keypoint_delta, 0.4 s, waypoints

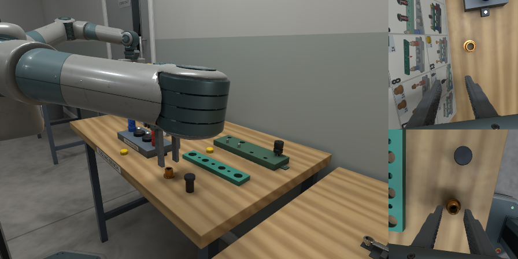R -82 342 691, 0 100 0, -77 0 -63, 42. L -310 235 1266, 0 100 0, -77 0 -64, 47. Base. Camera 399, 0 33 94, 100 0 0

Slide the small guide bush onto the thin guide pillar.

R500534500 L500500500 B500500500
